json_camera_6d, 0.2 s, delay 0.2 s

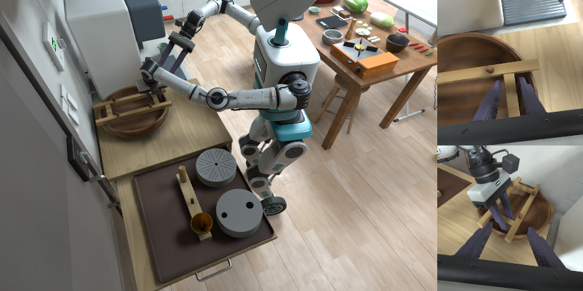R -249 -369 1258, -55 82 16, -70 -55 45, 78. L -316 -236 1304, -16 27 95, 92 -30 24, 40. Base. Camera 938, 0 -63 -78
{"right": {"position": [-0.249, -0.369, 1.258], "rotation": [-0.461, -0.135, -0.877, -0.700, -0.553, 0.453], "gripper": 0.078}, "left": {"position": [-0.316, -0.236, 1.304], "rotation": [-0.350, -0.915, 0.201, 0.923, -0.301, 0.238], "gripper": 0.040}, "base": [0.000, 0.000, 0.000]}

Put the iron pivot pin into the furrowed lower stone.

{"right": {"position": [-0.244, -0.362, 1.256], "rotation": [-0.474, -0.138, -0.870, -0.699, -0.541, 0.467], "gripper": 0.078}, "left": {"position": [-0.313, -0.240, 1.291], "rotation": [-0.350, -0.915, 0.202, 0.924, -0.301, 0.236], "gripper": 0.040}, "base": [0.000, 0.000, 0.000]}
